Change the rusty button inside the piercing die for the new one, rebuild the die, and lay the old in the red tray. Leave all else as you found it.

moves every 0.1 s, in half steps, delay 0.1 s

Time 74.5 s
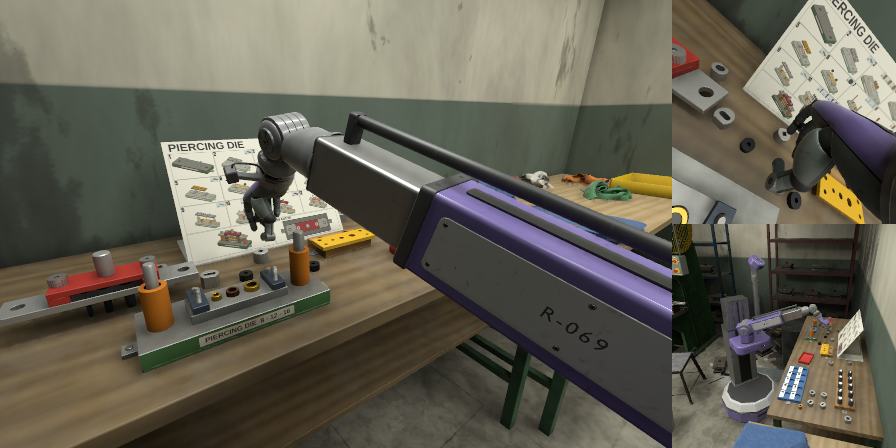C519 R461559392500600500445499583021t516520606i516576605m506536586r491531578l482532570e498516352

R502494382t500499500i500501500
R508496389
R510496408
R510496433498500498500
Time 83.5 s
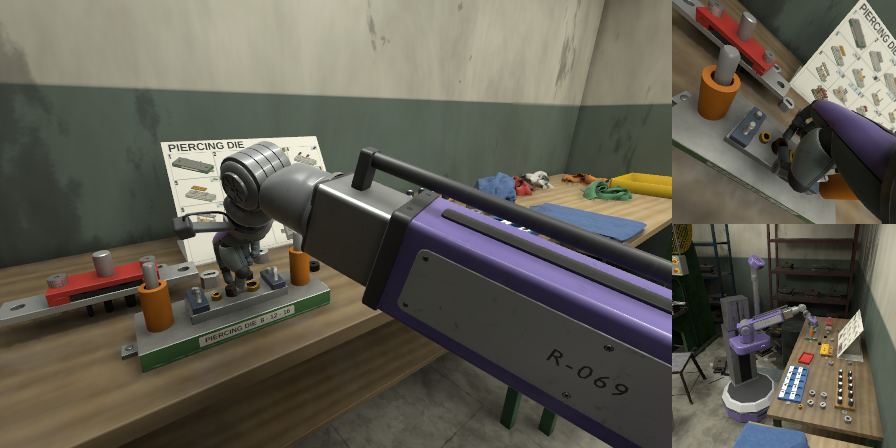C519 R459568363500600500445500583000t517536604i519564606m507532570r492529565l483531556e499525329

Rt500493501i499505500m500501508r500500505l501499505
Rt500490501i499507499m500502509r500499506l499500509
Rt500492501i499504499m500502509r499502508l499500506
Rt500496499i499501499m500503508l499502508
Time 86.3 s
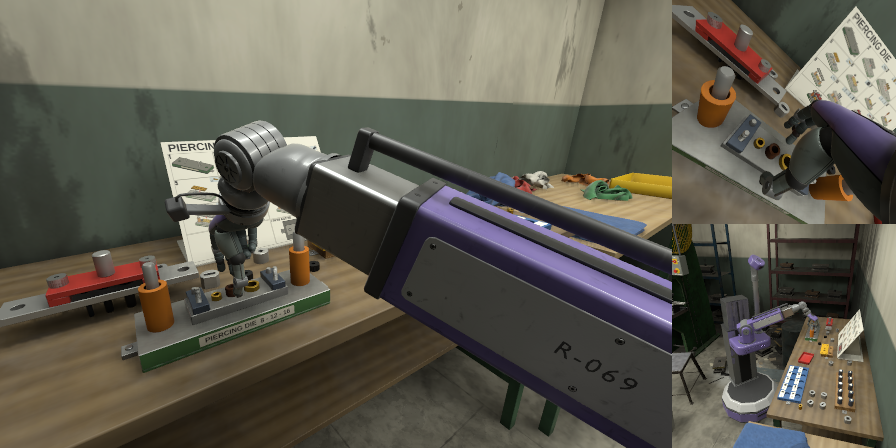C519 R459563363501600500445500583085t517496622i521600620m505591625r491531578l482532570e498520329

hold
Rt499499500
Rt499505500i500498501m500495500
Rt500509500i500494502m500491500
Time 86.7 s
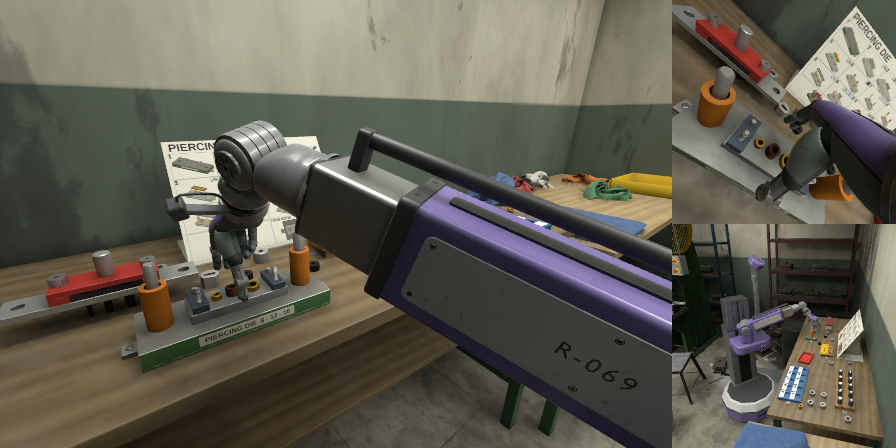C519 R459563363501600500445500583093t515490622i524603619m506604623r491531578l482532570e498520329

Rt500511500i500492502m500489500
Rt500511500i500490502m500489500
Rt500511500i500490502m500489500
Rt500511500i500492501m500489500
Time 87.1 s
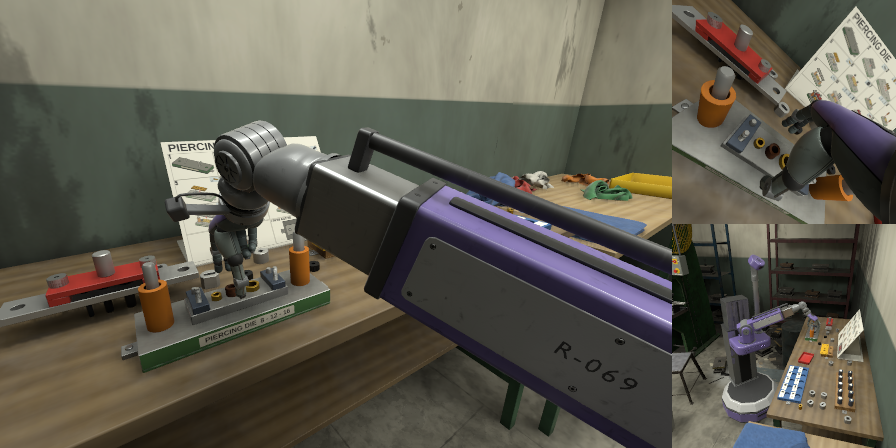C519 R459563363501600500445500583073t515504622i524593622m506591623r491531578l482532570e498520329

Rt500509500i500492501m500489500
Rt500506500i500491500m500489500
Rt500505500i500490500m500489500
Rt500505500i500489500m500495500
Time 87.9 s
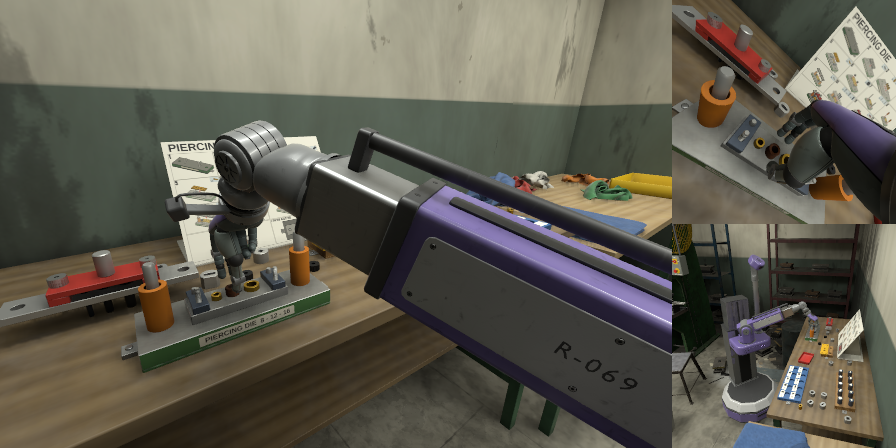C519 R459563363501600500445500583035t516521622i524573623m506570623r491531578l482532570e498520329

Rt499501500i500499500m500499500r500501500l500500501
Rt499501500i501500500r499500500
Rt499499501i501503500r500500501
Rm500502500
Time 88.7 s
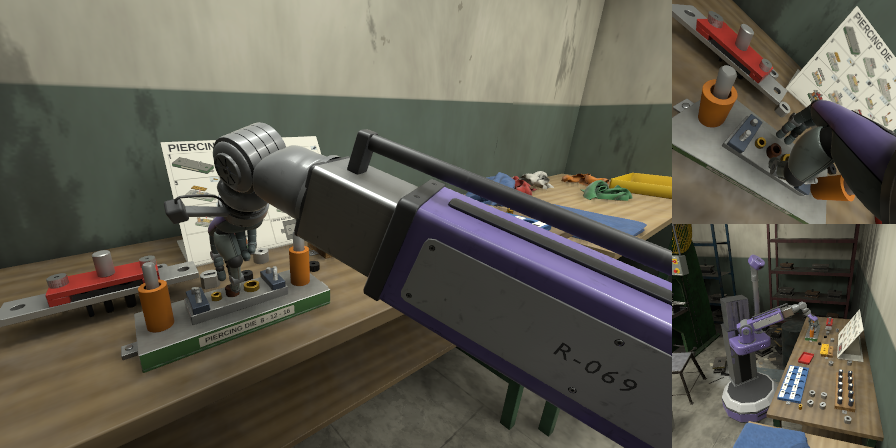C519 R458564362501600500445500583030t515525622i524570623m506570623r491532578l481532571e497521329

R502510500
R502510500
R500510500
R500510498
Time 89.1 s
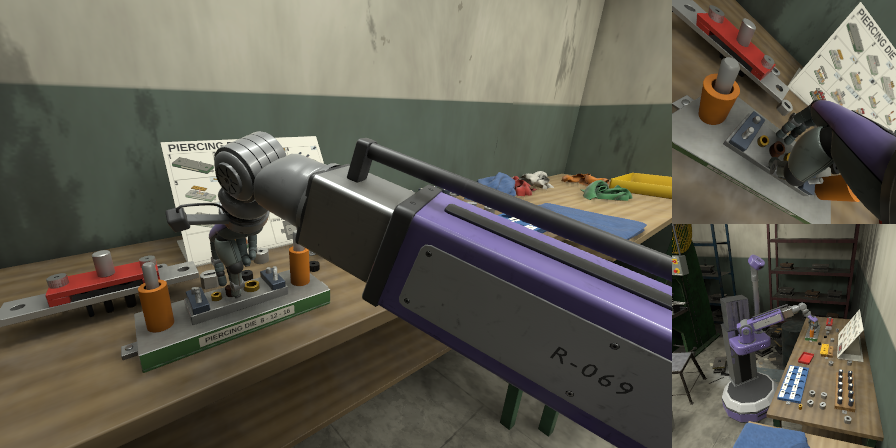C519 R458566362501600500445500583030t515525622i524570623m506570623r491532578l481532571e498523329

R500508498
hold
R502502500
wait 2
Rt500503500i500499500m500497500
Rt500505500i500496500m500496500
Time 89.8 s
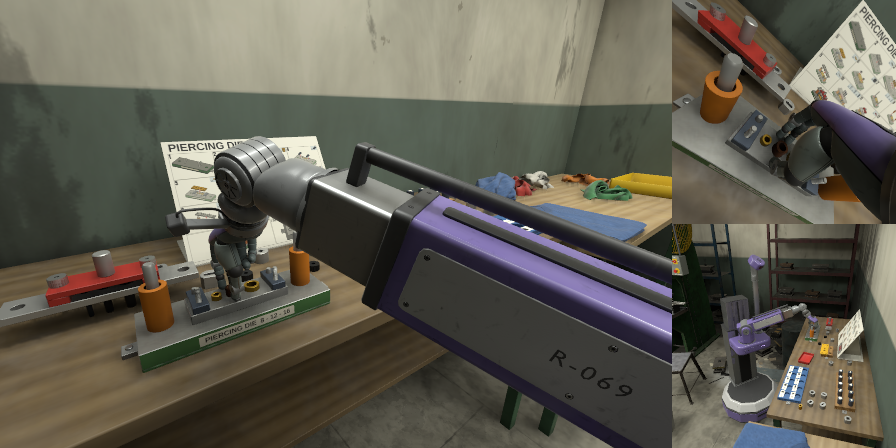C519 R458567362501600500445500583030t515525622i524570623m506570623r491532578l481532571e497524329

Ri500492500m500495500
Rt500504500i500494500m500495500
Rt500504500m500496500
Rt500504500i500498500m500501500
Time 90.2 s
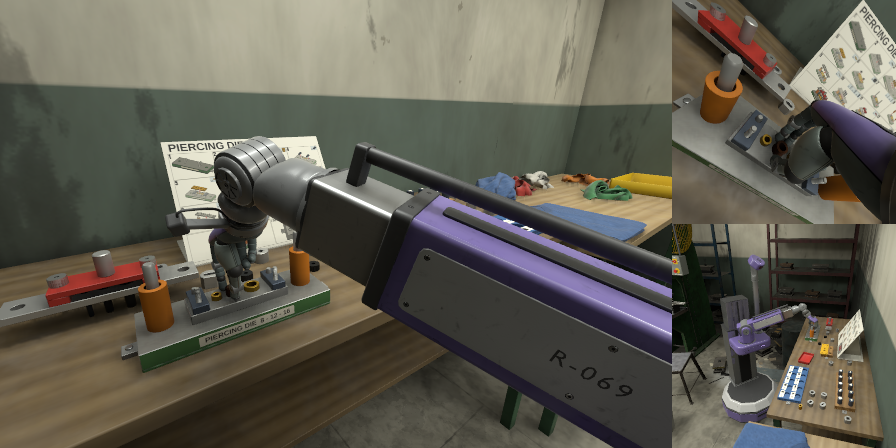C519 R458567362501600500445500583019t515530622i524564623m506565623r491532578l481532571e497524329

Rt501508497i499497499m500496498r500499498l501500499
Rt502517493i498492498m500490496r500499496l502499497
Rt503524489i498487496m499486494l502499496
Rt503522490r500499496l502499496
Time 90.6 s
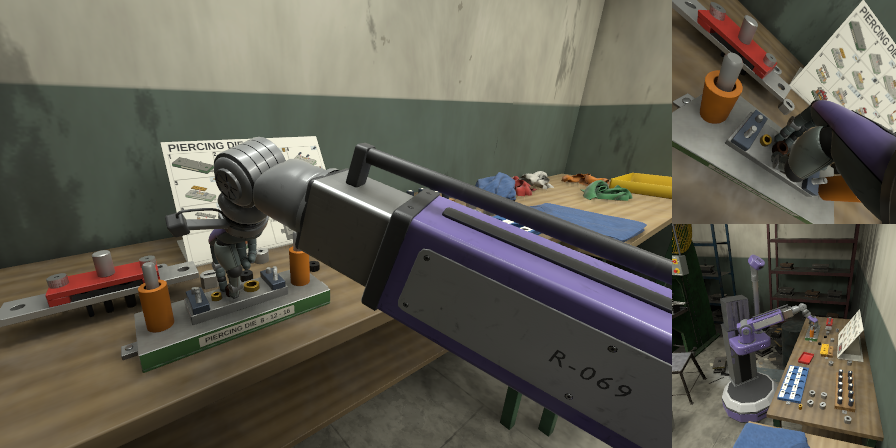C519 R458568362501600500445500583013t515534621i523562622m506563622r492531576l482531568e497524329

Rt503523490i498488497m499486495r500499496l502499496
Rr500499496l501499496
R502500502496500499500r500499496l501499496
R499498506491502494500t503521491m500488495r500499496l501500497
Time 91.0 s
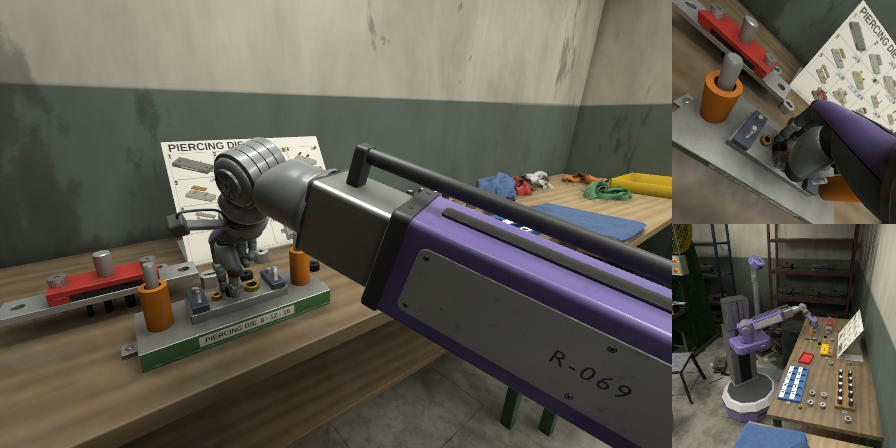C519 R458567362501600500444500583012t514535621i524561623m505563622r492530572l483530563e497524329

R499498506489502494500t503518492i498491497m500490495r500499496l501500497
R499496504t503515494i499493498m500492497r500499496
R504496499504500503500t502513495i499496499m500495498r500499496l500501498
R508494491516500511500t502513495r500500496
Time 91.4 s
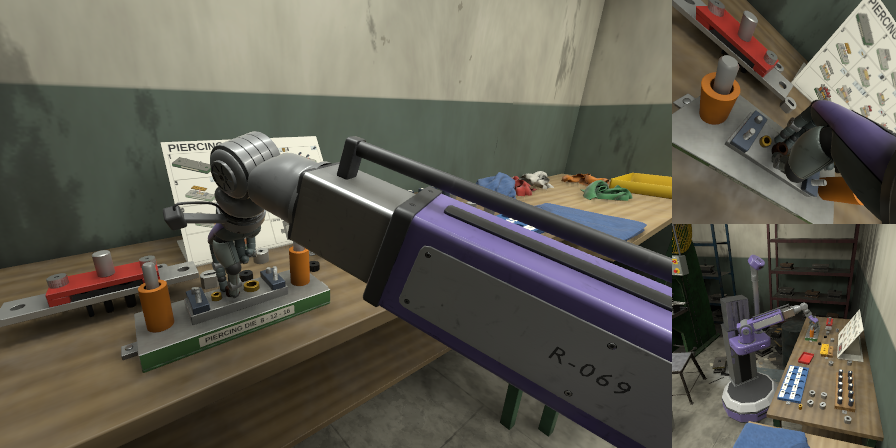C519 R458567363504600495445506583013t515533621i523560622m506562622r492528568l484530559e496523331

R510494490520500514500i499496499l500501499
R507494493514500509500i499494498m500493497r500500497l500501499
R502494500500500500500t502514495i499491498m500490496r500500497
R496492509484500489500t502517493i499489497m500488495
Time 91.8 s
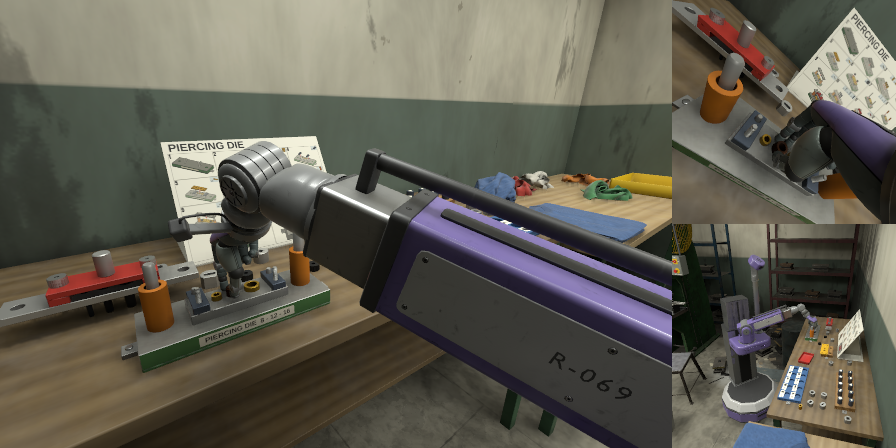C519 R459567362497600505445494583013t515535621i523562623m506564623r492528565l483531557e499525326

R494492511480500488500t503519492i498488497m500487495
R496492507487500491500t503521491
R502492498502500500500t502520492i498491497m500489496
R508490491516500511500t502517494i499492498m500491497
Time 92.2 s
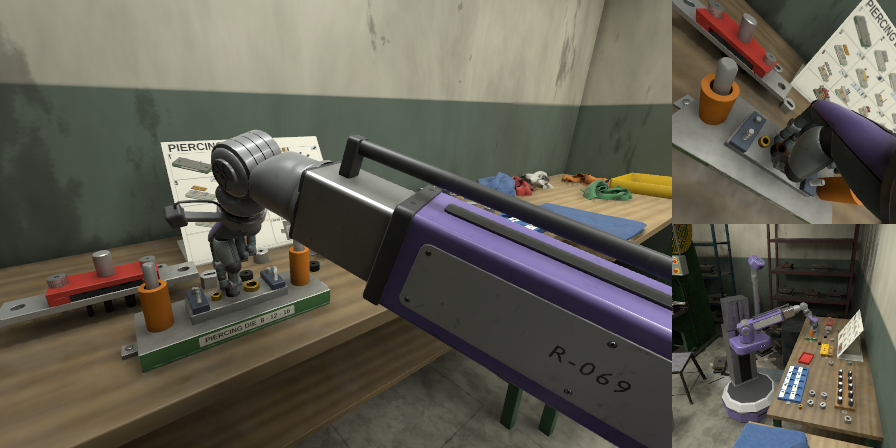C519 R458567363504600495445506583012t515534621i523560622m506562622r492528564l483531556e496522331

R508490489520500514500t501512496i499495499m500494498
Rt501509497i499495499
R500494500498500500500t500506498i499496499m500494497
R496494509484500489500t500504499i499498500m500495498r500501499l501500501
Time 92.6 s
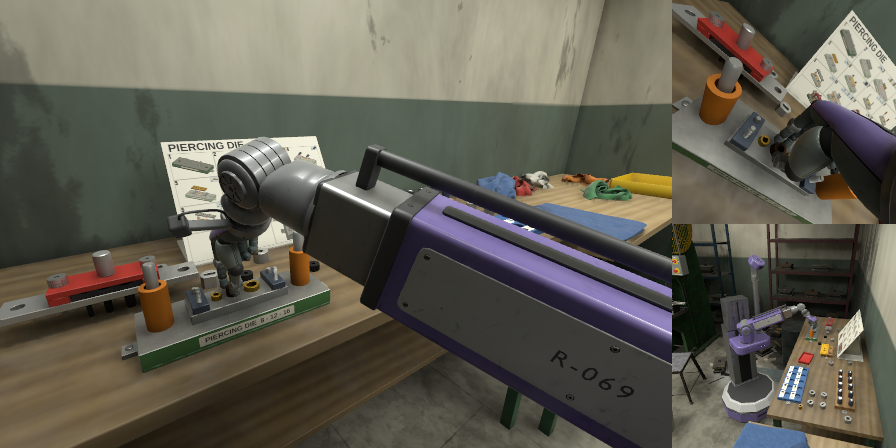C519 R458566362497600505445495583013t515534621i524561623m506563623r492528564l483531556e499524327

R496490511482500488500t501503499m500497499r499501500l501500503
R497488505t501503499i499500500m500498499r499501502l501500505
R502488498500500500500i500501500r499501504l500500506
R503490496504500503500i501500500m500499500r500501504l500500506
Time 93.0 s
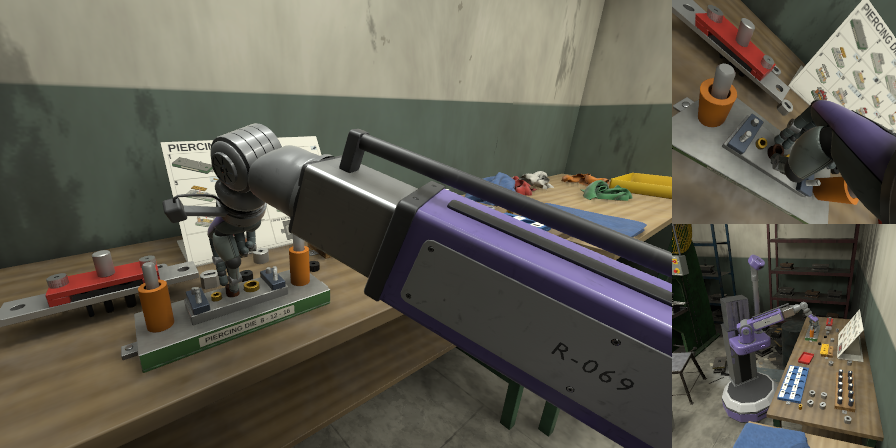C519 R458564363503600496445505583012t515533621i523560622m507560622r492529567l483531559e496520331

R505488497505500503500t500499501i501501500m500502501r500501506l500501507
R505488497505500503500l500501506
R503490496r500501503
R502494498502500502500r500501503
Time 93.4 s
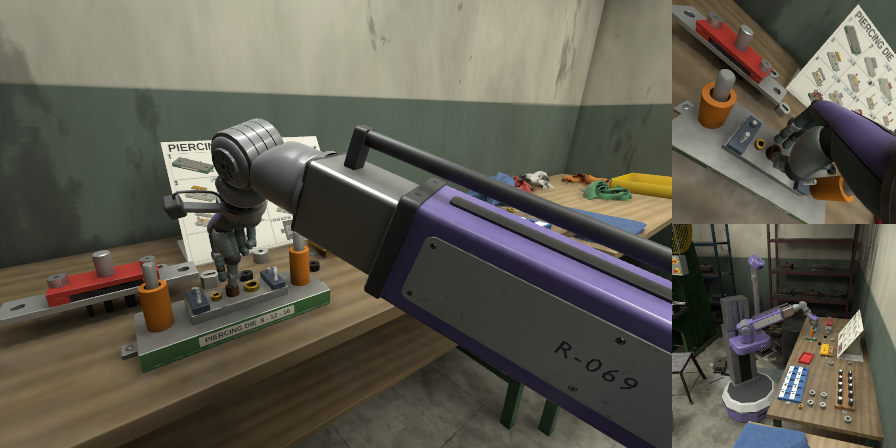C519 R458562362501600500445501583013t515533622i524561622m507562623r492531574l482532566e497519329

Rl500501502
Rr499500502l500501502
Rr499500502l500501502
Rt500498500i500502501m500502500r500500501l500500502
Rt500495500i500506501m500506500
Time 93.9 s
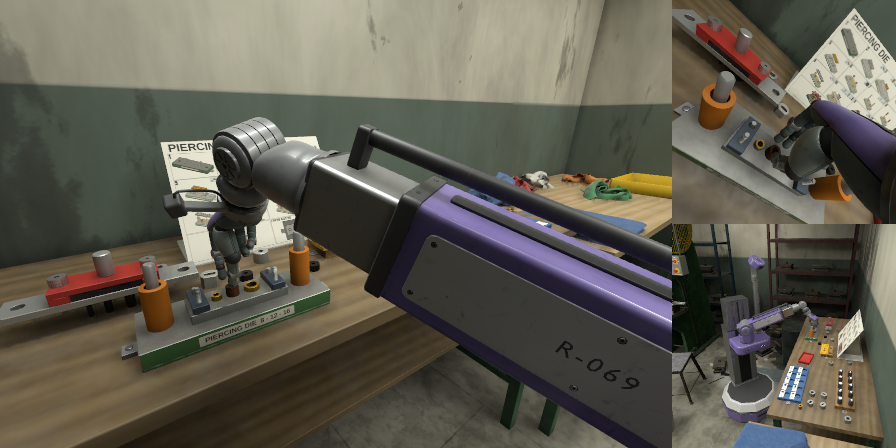C519 R458562362500600500445500583014t515533622i524562623m507562623r491531578l482533569e497519329

Rt500491500i500509500m500509500
Ri500507500l500500501
Ri500504500
Ri500502499
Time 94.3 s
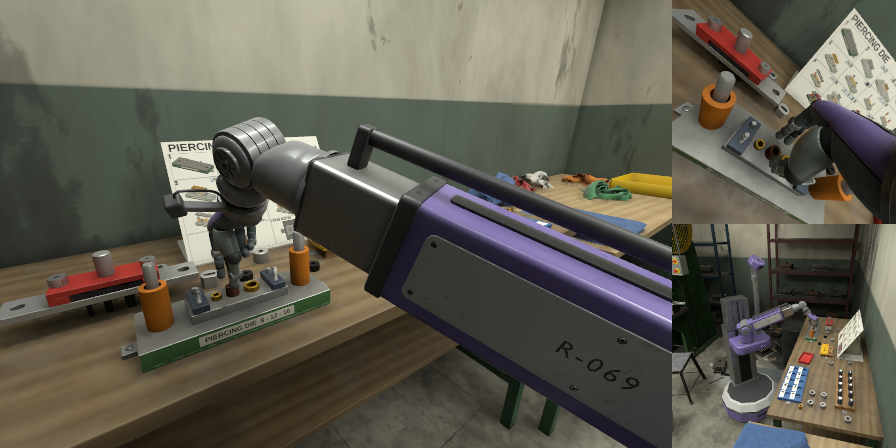C519 R458562362500600500445500583031t515525622i524570624m507571623r492531578l482532570e497519329

hold
hold
hold
hold
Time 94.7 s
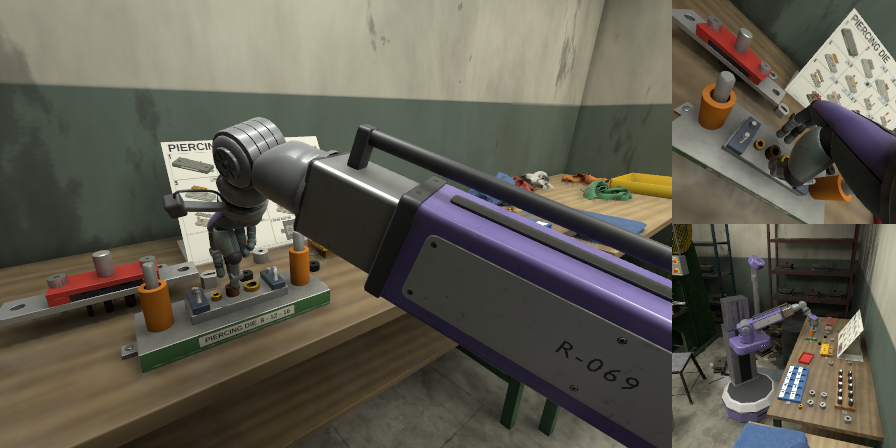C519 R458562362500600500445500583033t515524622i524572623m507571623r492531578l482532570e497519329

Rt501499500i500502500
Rt500492501i498510500m499493497
Rt500480502i496521499m498480488
Rt500472501i494526497m499471475
Rt500475499i494521496m501477472
Rm501486477
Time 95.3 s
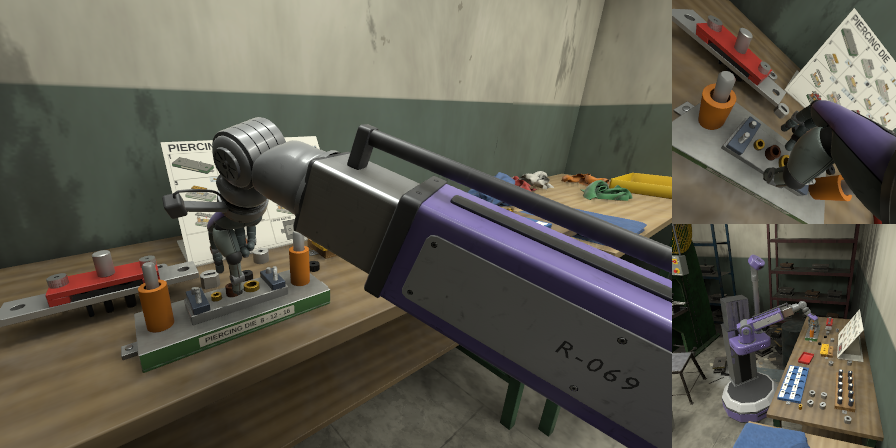C519 R458562362500600500445500583055t515501624i519596621m505546605r492531578l482532570e497519329

Rt500493498m501494488
Rm500497494
hold
R502502500t500503500i499497501
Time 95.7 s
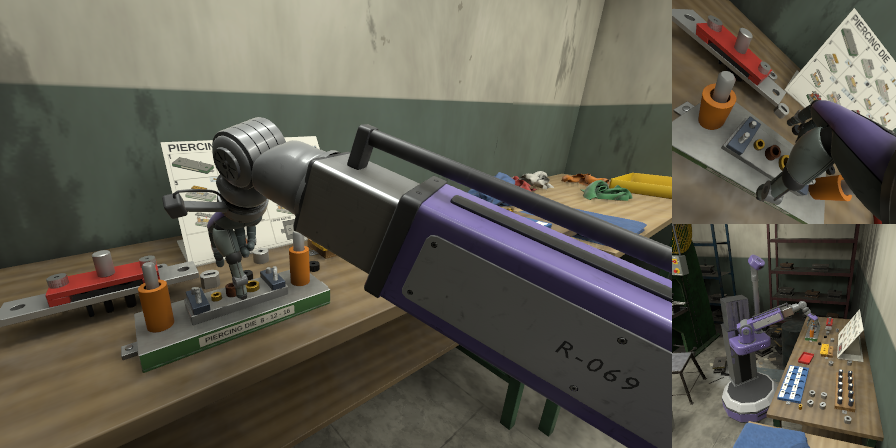C519 R458562362500600500445500583065t515490622i516603619m506537587r492531578l482532570e497519329

R502506500t500507500i499494502
R504510501t500510500i499491502
R504510501t500510500i500490502
R504512501t500509497i500491497
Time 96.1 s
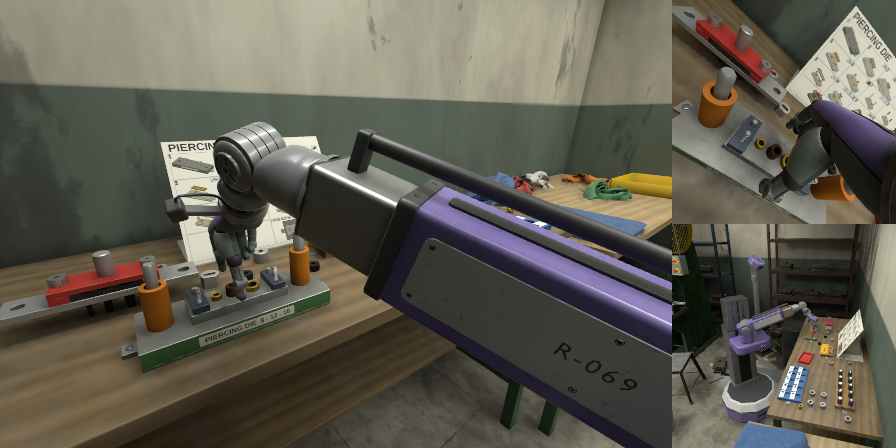C519 R458564362500600500445500583050t515500622i515594621m506537587r492531578l482532570e498521329

R502512502t500511489i500491492
R502512502t500510487i500491487
R504512501t501509489i501491487
R504514501t501508493i501490492
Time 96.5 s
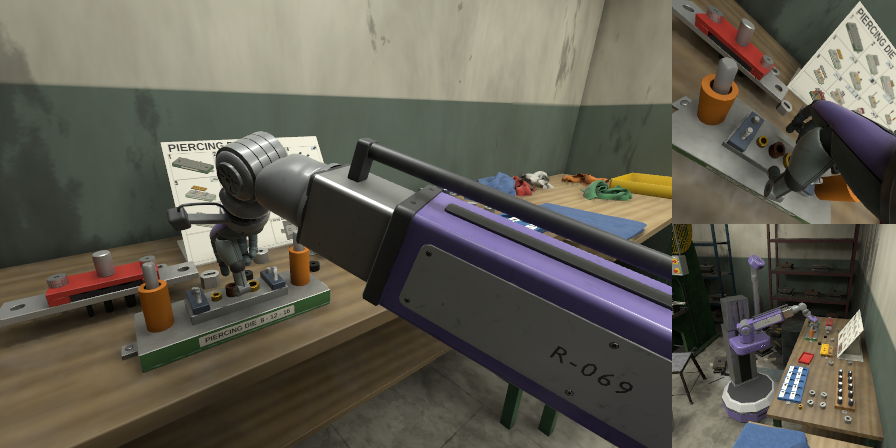C519 R459567363500600500445500583030t515513609i515581609m506537587r492531578l482532570e498523329

R504518501t502509495i502490496
R502520500t501508497i501492499
R502522500t500506498i500497498m500499499r500500499
R502516500t500500499i500499500m500500501r499500500
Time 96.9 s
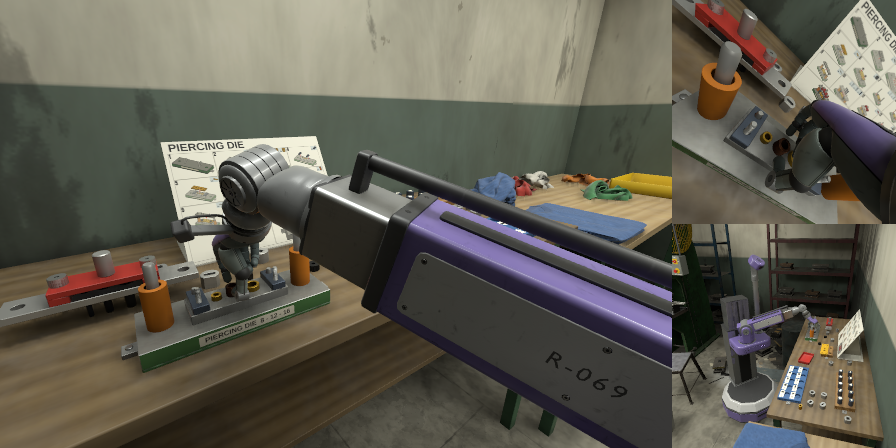C519 R459571363500600500445500583015t517523605i517571605m506536586r492531578l482532570e498527329

R502508498t500502499i500498500m500500501
R502502498t500502499i500496499m501500500r500500499
Rt501509497i502490496m500499496r501499496l501499497
Rt502515495i503485493m500498496l502499496
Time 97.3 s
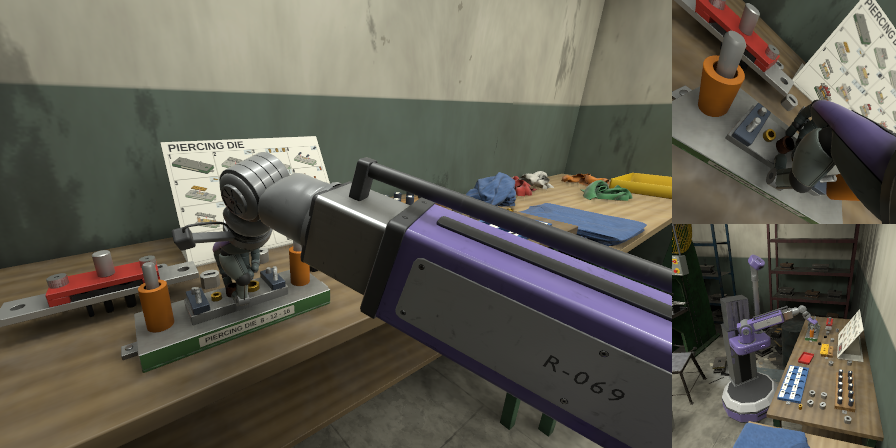C519 R459572363500600500445500583010t517527603i518567604m507536586r491531577l482532569e498528329

Rt500499501i499501502m500501501r500500501l500500501
Ri499502503l500501503
Rt501506498i502490496m500501501r499500500l500501502
Rt503522490i505478486m500498496r500499496l501500497
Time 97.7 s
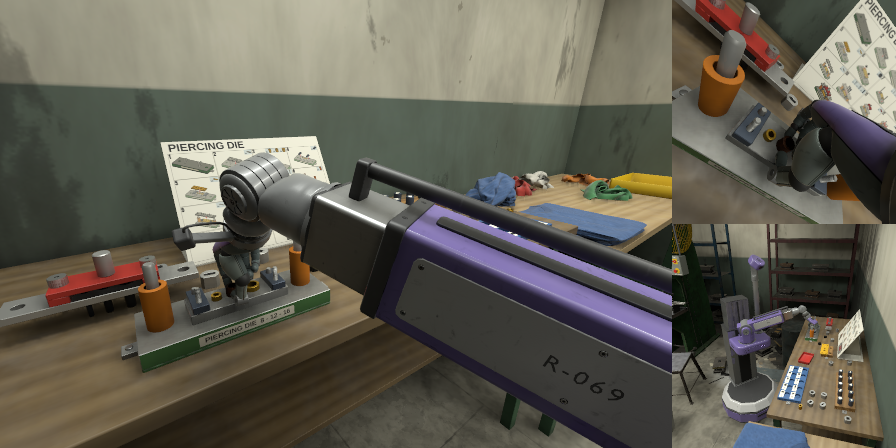C519 R459572363500600500445500583006t517529603i518564604m507536586r491531578l482532570e498528329

Rt504530483i507473477l502499496
Ri506475478m500498496r500499496l502499496
Rt504531479i506474478m500498496r500499496l502500496
Rt504531477m500499496r500499496l501499496
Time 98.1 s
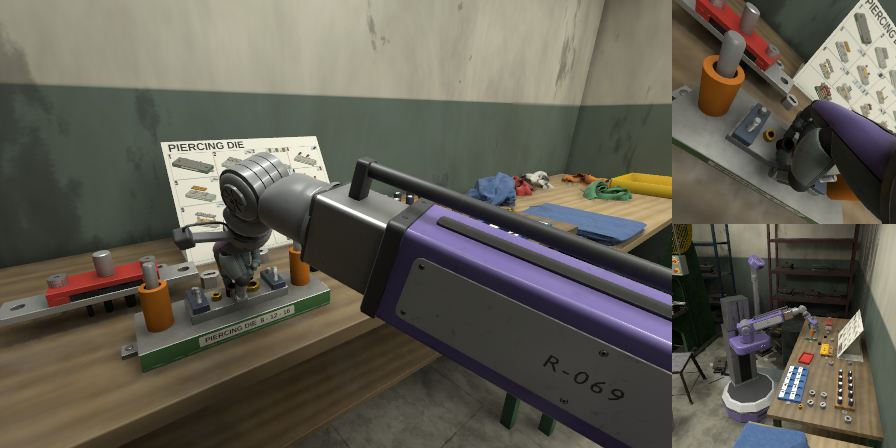C519 R459572363500600500445500583000t518532605i519560603m507533580r492530573l483531564e498528329

Rm500499496r500499496l501499496
Rt504530476i506474478m500499496r500499496l500499496
Rm500499496r500499496
Rm500499496r500499496
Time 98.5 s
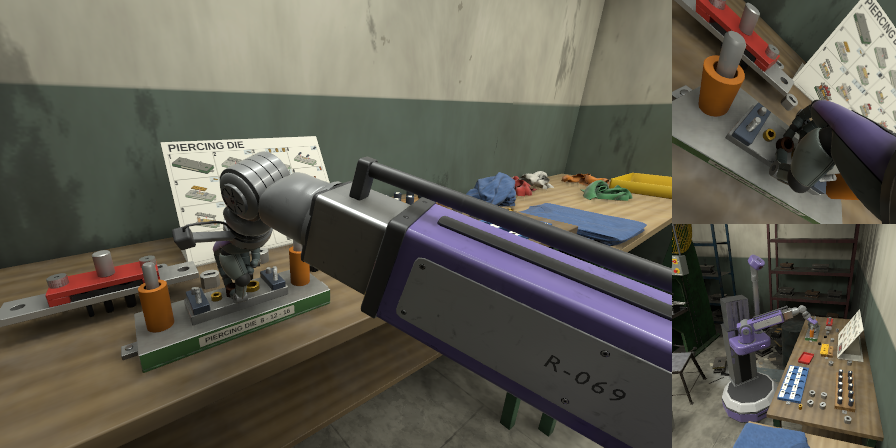C519 R459572363500600500445500583000t518533605i519561603m507532575r492529569l483530559e498528329

Rt504529475m500500496r500500496l501501499
hold
R500500502502492500500
R500500502502476500500m500500498r500500497l500500499
R500498502500464500500
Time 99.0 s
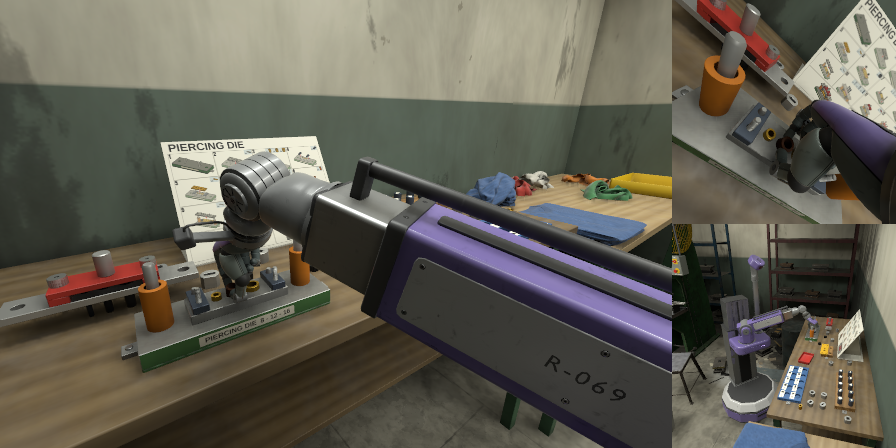C519 R459572363500600500442500582000t518533605i519561603m507532571r492529566l484531557e499528330

R500498502500460500500
R500498502500458500500
R500496502500458502500
hold
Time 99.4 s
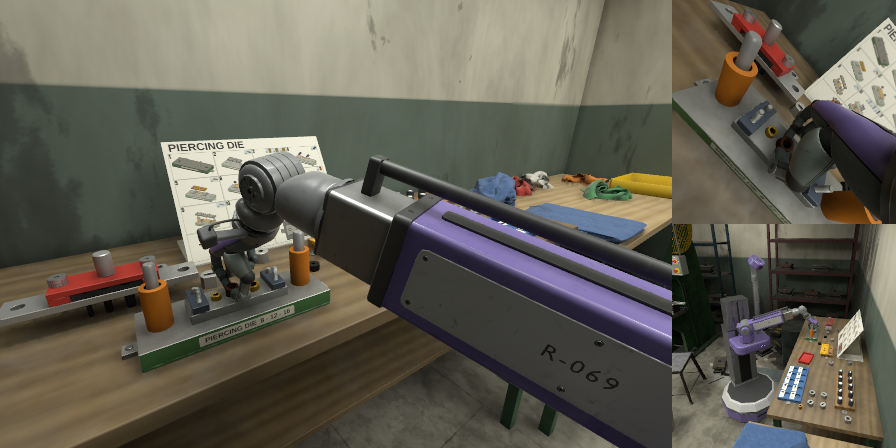C519 R459572363501600500423501563000t521533606i519561603m507532570r492528565l483531556e503527335

R500496500502504502500t500529473i507473478r500501498
R500496500502528500500
R500494500500538500500
R500494500500542500500
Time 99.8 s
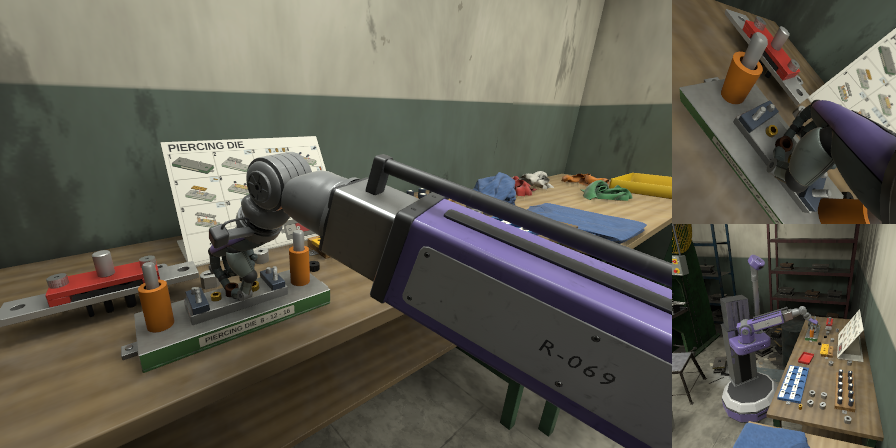C519 R459571363501600500425500567000t521533606i519561603m507532570r492529564l483531556e502527333

R500494500502542500500
R500494500502534500500
hold
R502494502
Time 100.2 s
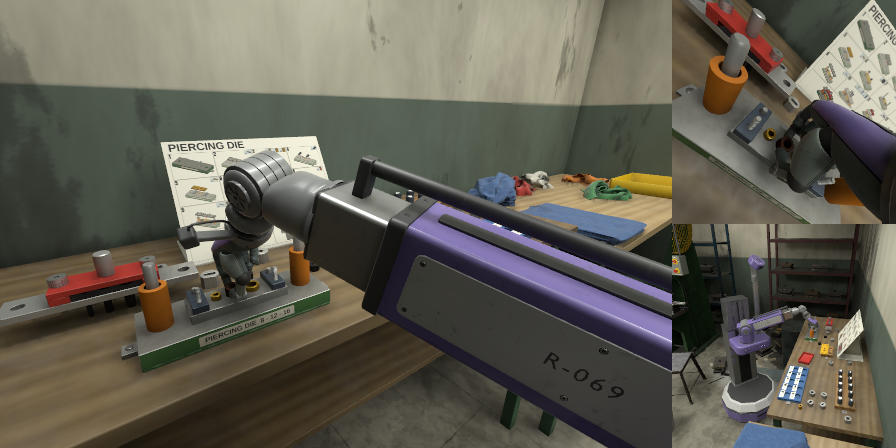C519 R459571363501600500444500583000t519534606i518562604m507532570r492529564l483531556e498527329

hold
hold
Rt500519487i503484491r500500499
Rt499500500i500500499r500499500
Rt500499500i499500500r499500500
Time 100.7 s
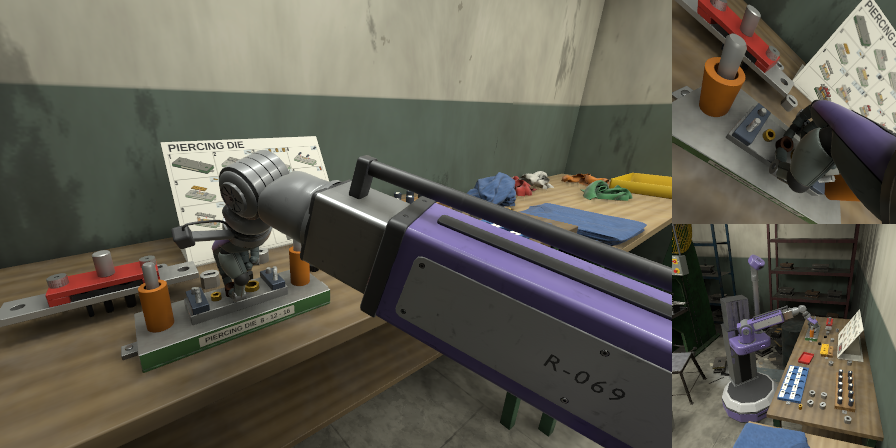C519 R459571363501600500444500583000t519534606i519562605m507532570r492529564l483531556e498527329

Ri499500499r500501500
Rt500499499i500500499r500501500
hold
Rt500496499i499504500m500500501l500500501
Rt499492499i499508501m500500506r499500503l500500505
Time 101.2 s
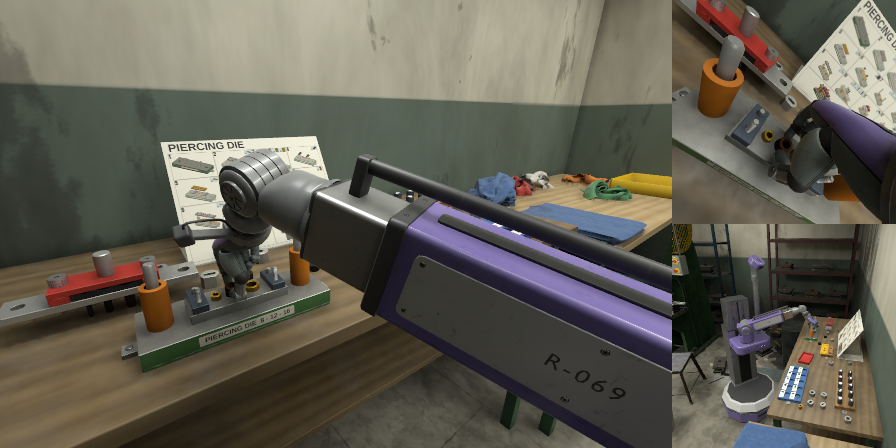C519 R459571363501600500444500583003t519530606i518564604m507532570r492529565l483531556e498527329

Ri499507501m500501511l500499507
Rt499498499i500502501m500503513r499501510l500501507
R502490498l500501505
R502474498t500502499m499503506r500502507l500501504
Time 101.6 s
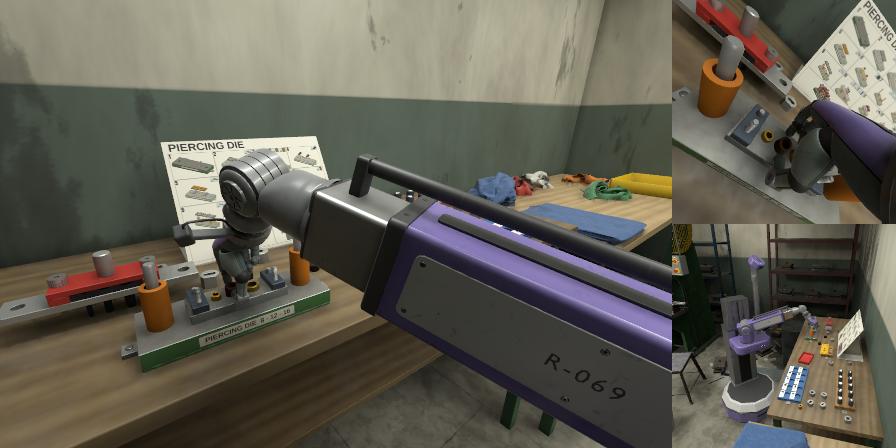C519 R459571363501600500444500583013t518524605i517571605m507534582r492530572l482531563e498526329

R502462500l500502507
R500458500r500501502
R500468500m500501501
hold
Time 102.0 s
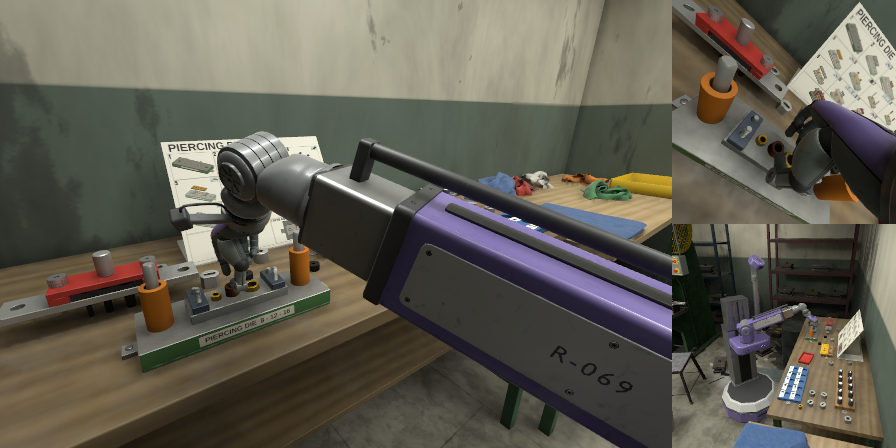C519 R459564363501600500444500583013t518525604i518570605m506536586r492532578l482532569e498521329

R502494500l500500501
hold
hold
R502504500
R502508498
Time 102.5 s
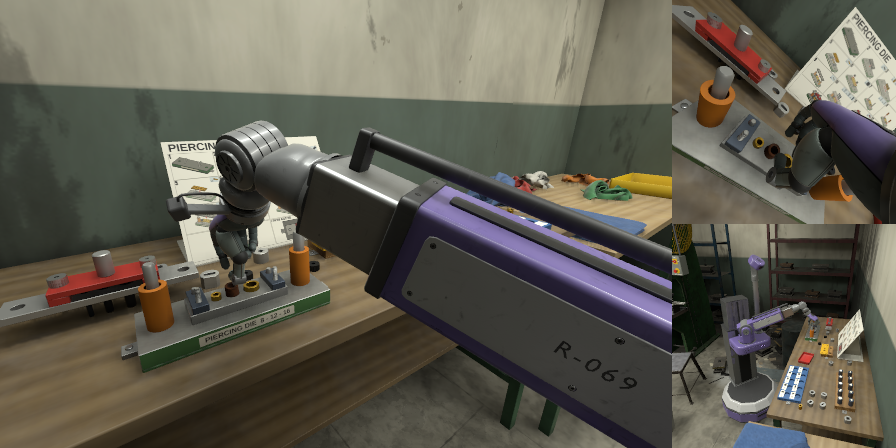C519 R459563363501600500444500583013t518525604i518570605m506536587r491532578l482532570e498520329

R502512498500502500500
R502512498
R502514500
R502514500
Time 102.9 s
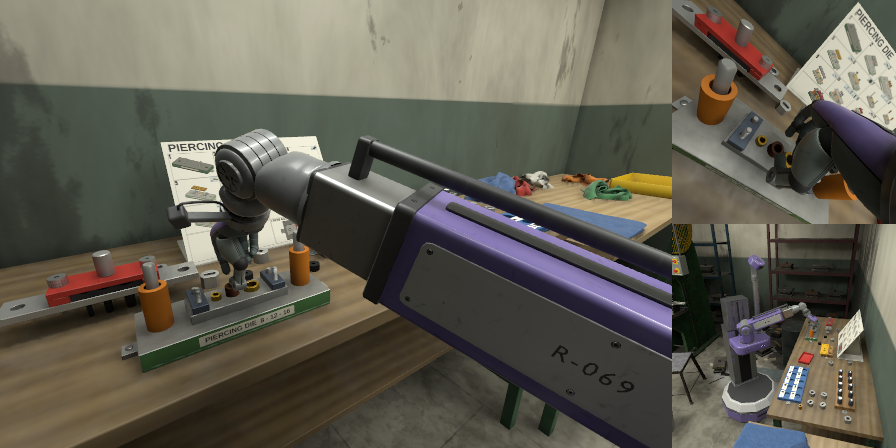C519 R459566363501600500445500584013t518525604i518570605m506536587r491532578l482532570e498523329

R502516500
R502520498
R502522498
R502522500
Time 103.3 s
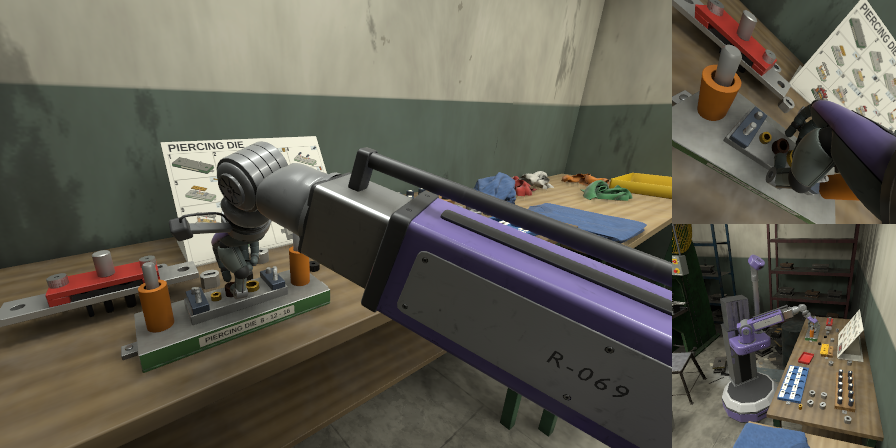C519 R459570363501600500445500584013t518525604i518570605m506536587r491532578l482532570e498526329

R502514500
hold
hold
Rt500502500i500498500
Rt500505500i500495500
